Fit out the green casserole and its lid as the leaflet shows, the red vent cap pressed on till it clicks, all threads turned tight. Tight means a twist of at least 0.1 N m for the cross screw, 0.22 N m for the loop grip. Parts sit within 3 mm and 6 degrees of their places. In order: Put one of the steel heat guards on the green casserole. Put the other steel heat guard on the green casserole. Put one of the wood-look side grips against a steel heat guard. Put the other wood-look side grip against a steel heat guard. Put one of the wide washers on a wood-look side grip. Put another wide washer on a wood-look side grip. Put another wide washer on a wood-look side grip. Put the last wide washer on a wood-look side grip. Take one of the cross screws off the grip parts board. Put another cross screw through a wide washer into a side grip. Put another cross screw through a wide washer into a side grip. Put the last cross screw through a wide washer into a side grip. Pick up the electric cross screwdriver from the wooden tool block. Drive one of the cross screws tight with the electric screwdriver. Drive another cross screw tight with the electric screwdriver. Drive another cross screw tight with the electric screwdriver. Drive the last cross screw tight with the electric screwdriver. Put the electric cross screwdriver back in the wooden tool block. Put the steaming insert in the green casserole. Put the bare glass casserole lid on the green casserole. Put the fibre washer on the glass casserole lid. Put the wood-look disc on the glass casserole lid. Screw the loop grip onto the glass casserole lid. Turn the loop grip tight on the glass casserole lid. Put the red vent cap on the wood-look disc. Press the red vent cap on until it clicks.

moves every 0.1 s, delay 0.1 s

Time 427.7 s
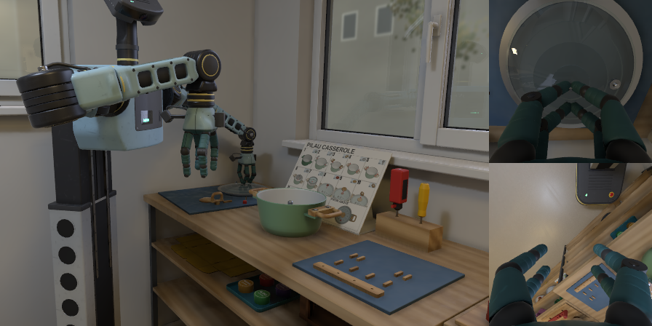C510 R475541468500600500518500598065t519459631i519540631m481540631r481460631e416504423 L505599710500600500448500586001t519509630i519492631m481496631r481508631e449507673

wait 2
Lt500489495i500518490m500517490r500484491
Lt500496498i500507497m500507497r500494497
Lt500501500i500499500m500499500r500501500
Lt500503500i500497500m500497500r500503500
Lt500504500i500496500m500495500r500504500
hold
Li500497500m500496500
Lm500495500r500502500
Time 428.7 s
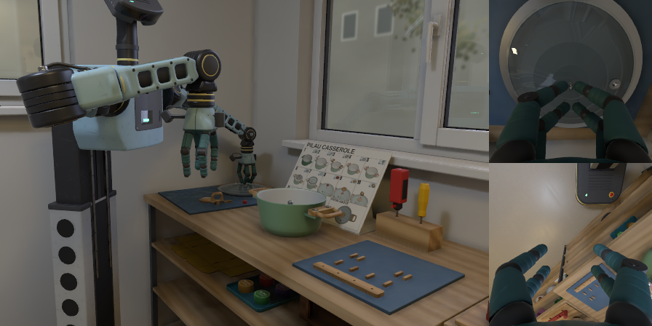C510 R475541468500600500518500598065t519459631i519540631m481540631r481460631e416504423 L505599710500600500448500586008t519513630i519488631m481491631r481511631e449507673

Li500498500r500502500
L500499500m500496500
L501499500
Lt500501501
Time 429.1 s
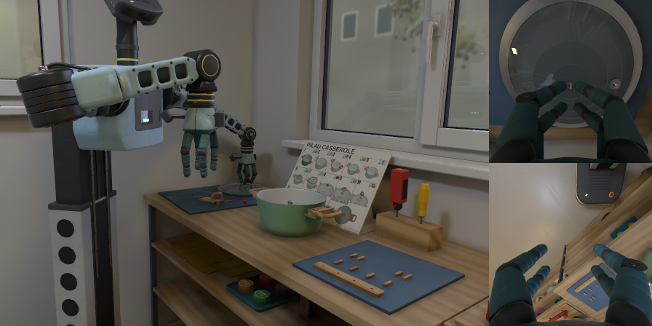C510 R475541468500600500518500598065t519459631i519540631m481540631r481460631e416504423 L505599710500600500448500586010t519513630i519486631m481487631r481513631e449507673

L500499500
hold
L499499500t500495500i500505500m500504500r500496500
Lt500494500
Lt500494500i500505500m500505500
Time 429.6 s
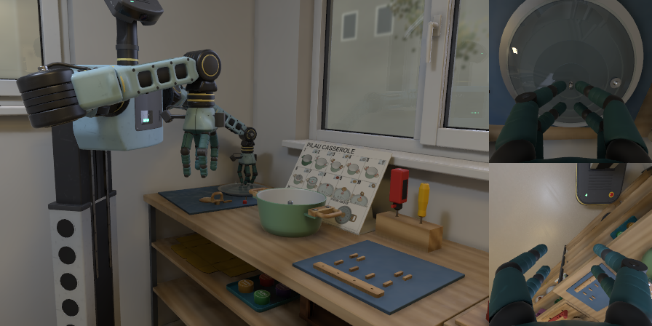C510 R475541468500600500518500598065t519459631i519540631m481540631r481460631e416504423 L506599710500600500448500586008t519512631i519488631m481487631r481512631e449507673

Lt500499500i500505500m500505500r500496500
Li500501499m500505500r500496500
Li500501499m500505500r500496500
Lt500497499i500503499m500501500r500499500
